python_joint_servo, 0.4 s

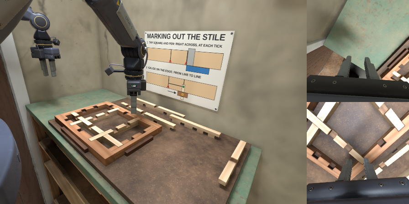R joints -14 44 -9 87 -17 54 -119, 526 -148 95, 0 0 -100, 67 75 0, 28. L joints 27 12 22 111 -29 60 -139, 391 299 175, 0 0 -100, 51 -86 0, 32. Torso joints 465. Base. Camera 148 -560 341, 72 60 -36, 65 -76 5
right.servo_j([-0.251, 0.767, -0.149, 1.518, -0.303, 0.937, -2.081])
right.gripper.move(0.028)
left.servo_j([0.463, 0.208, 0.383, 1.930, -0.502, 1.040, -2.434])
left.gripper.move(0.032)
torso.move(0.465)
base.move(0.000, 0.000, 0.000)

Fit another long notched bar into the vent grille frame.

right.servo_j([-0.277, 0.856, -0.216, 1.355, -0.222, 0.998, -1.837])
left.servo_j([0.463, 0.207, 0.383, 1.930, -0.501, 1.041, -2.434])
